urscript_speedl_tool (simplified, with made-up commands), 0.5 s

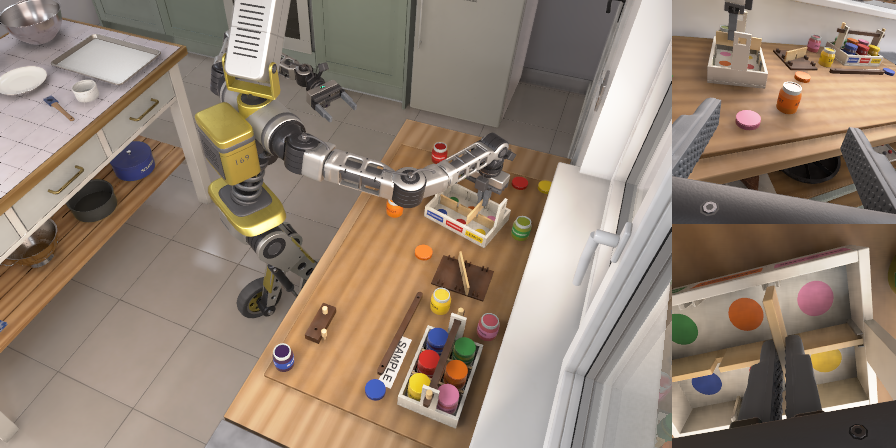R 390 1235 1208, 0 100 -1, 77 -1 -64, 5. L -29 1125 1522, 59 17 -79, -80 0 -60, 90. Base. Camera 1328, -3 74 67, 100 4 0

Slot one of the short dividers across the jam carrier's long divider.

right: speedl(in_tool([0.001, 0.000, 0.019, 0.00, 0.00, 0.00]), a=5)
right: rq_move(255)
left: speedl(in_tool([0.000, 0.000, 0.000, 0.00, 0.00, 0.00]), a=5)
left: rq_move(46)
set_base([0.000, 0.000, 0.000])
